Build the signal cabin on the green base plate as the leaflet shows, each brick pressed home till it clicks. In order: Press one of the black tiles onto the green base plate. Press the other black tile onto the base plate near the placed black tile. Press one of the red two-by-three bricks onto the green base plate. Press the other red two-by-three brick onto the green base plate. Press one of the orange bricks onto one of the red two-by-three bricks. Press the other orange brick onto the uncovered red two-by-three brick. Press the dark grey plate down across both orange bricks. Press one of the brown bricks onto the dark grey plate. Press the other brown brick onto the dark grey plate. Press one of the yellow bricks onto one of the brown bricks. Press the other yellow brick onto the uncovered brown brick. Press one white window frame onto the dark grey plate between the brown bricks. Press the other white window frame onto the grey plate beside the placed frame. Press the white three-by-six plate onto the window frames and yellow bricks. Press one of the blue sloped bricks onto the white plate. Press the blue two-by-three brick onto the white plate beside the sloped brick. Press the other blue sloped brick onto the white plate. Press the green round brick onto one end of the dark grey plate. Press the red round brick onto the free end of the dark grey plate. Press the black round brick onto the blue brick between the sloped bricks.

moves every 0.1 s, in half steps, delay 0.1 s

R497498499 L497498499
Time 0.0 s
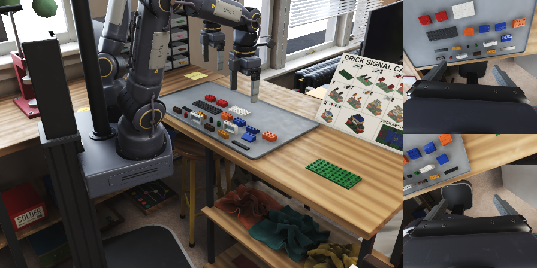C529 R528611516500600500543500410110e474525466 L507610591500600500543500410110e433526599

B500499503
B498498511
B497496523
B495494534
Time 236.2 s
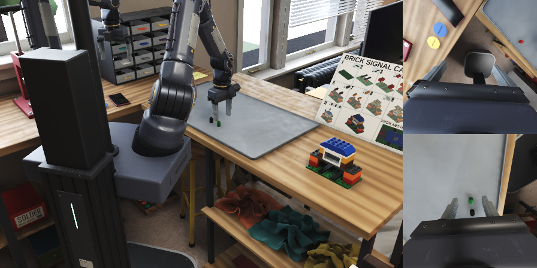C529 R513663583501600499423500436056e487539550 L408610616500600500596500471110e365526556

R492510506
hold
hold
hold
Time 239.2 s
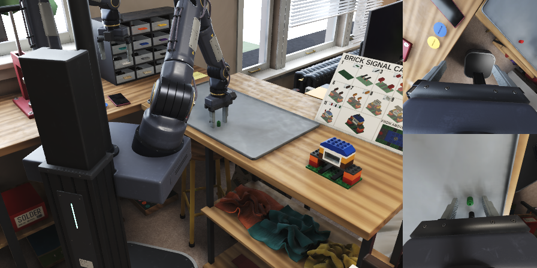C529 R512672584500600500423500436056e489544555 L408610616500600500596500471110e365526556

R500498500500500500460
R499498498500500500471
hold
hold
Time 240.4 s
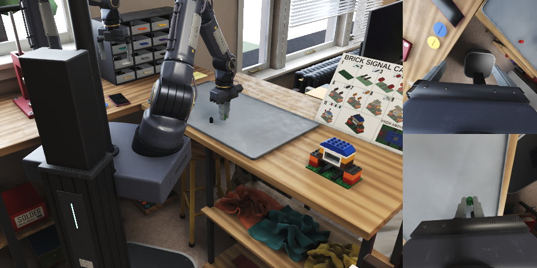C529 R520659576500600500423500436014e491535544 L408610616500600500596500471110e365526556

R574450427
R575456424500502500500
R574462423
R573466425
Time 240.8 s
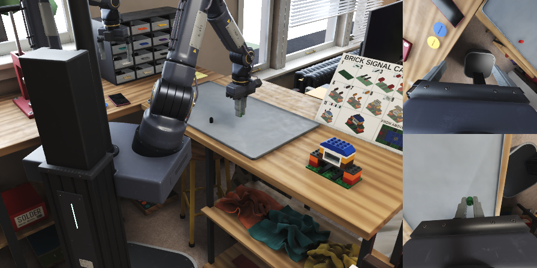C529 R535650561500600500423500437014e498530529 L408610616500600500596500471110e365526556

R575468424
R575470424
R576472422
R577472421
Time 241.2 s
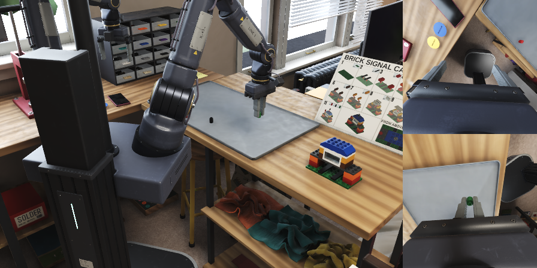C529 R551644545500600500423500437014e504528519 L409610616500600500596500471110e365526556

R577474421500502500500
R576476422
R574478423
R576480422
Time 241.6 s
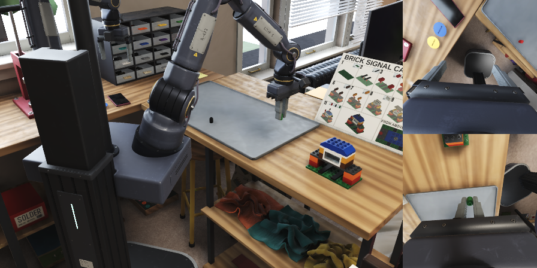C529 R565639531499600500422500437014e508529515 L409610616500600500596500471110e365526556

R576482422
R577482421
R577484421499502498500
R577486421
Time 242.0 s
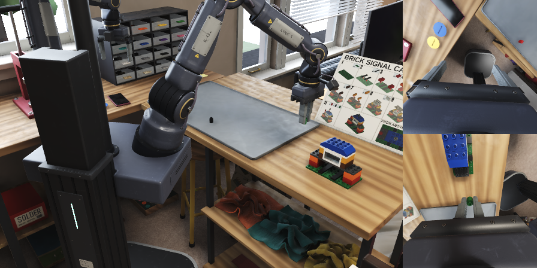C529 R584635512500600500422500438014e518534514 L409610616500600500596500471110e365526556

R576490422
R578492418
R577494421
R577500421
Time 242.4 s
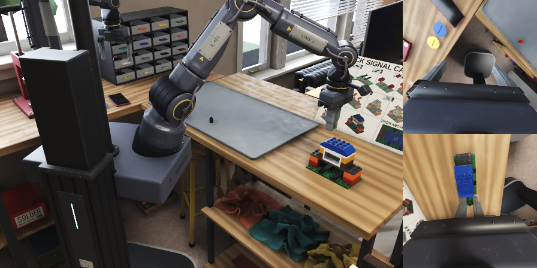C529 R598634498500600500422500438014e527541514 L409610616500600500596500471110e365526556

R576510422
R563532432
R538564459
R517586481
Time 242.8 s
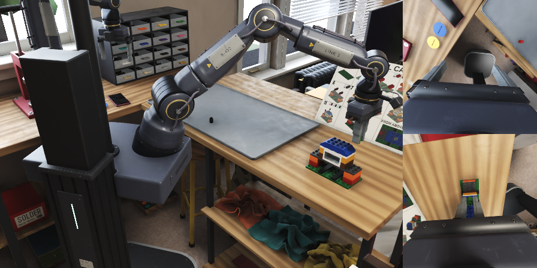C529 R612639484499600500422500438014e541554509 L409610616500600500596500471110e365526556

R504584494
R497568499
R497544499
R497526499
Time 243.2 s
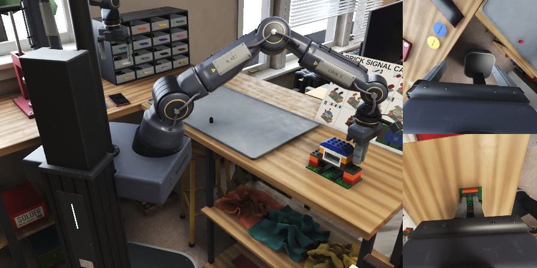C529 R613656482500600500422500438014e547564508 L409610616500600500596500471110e365526556

R498508501
hold
hold
hold
